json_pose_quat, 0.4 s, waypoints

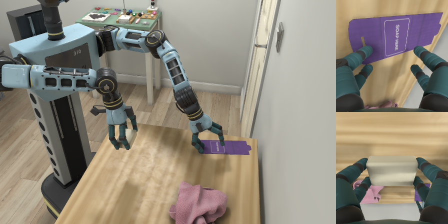R 533 -73 149, 16 11 -98, -51 86 2, 70, tips 19 -43 131, 19 44 131, -19 44 132, -19 -43 131. L 700 203 37, 44 20 -87, 67 57 47, 65, tips 19 43 131, 19 -39 131, -19 -43 131, -19 43 132. Base. Camera 1162 -546 815, -55 60 -59, 74 68 0
{"right": {"position": [0.533, -0.073, 0.149], "rotation": [0.091, -0.260, 0.961, 0.035], "gripper": 0.070, "thumb": [0.019, -0.043, 0.131], "index": [0.019, 0.044, 0.131], "middle": [-0.019, 0.044, 0.132], "ring": [-0.019, -0.043, 0.131]}, "left": {"position": [0.700, 0.203, 0.037], "rotation": [0.161, 0.422, 0.871, 0.191], "gripper": 0.065, "thumb": [0.019, 0.043, 0.131], "index": [0.019, -0.039, 0.131], "middle": [-0.019, -0.043, 0.131], "ring": [-0.019, 0.043, 0.132]}, "base": [0.000, 0.000, 0.000]}

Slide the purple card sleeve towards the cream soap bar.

{"right": {"position": [0.535, -0.072, 0.149], "rotation": [0.090, -0.261, 0.961, 0.034], "gripper": 0.056, "thumb": [0.019, -0.031, 0.130], "index": [0.019, 0.024, 0.130], "middle": [-0.019, 0.024, 0.130], "ring": [-0.019, -0.025, 0.130]}, "left": {"position": [0.656, 0.173, 0.032], "rotation": [0.163, 0.430, 0.868, 0.190], "gripper": 0.072, "index": [0.019, -0.045, 0.132]}}
